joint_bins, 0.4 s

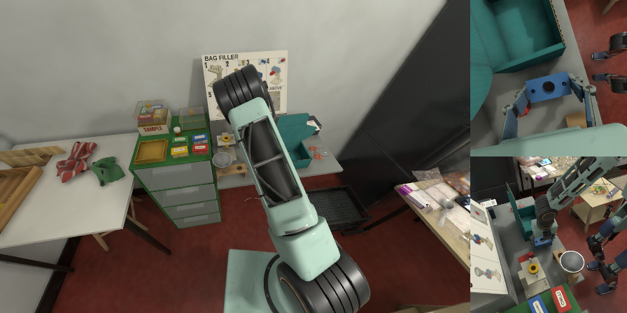R joints -32 55 -27 94 12 36 86, 561 41 36, 5 -26 -97, -99 -17 0, 87. Torso joints 379. Camera -2 141 731, 65 5 -76, 7 -100 0

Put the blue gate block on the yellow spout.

137 93 148 143 109 128 68 147 128
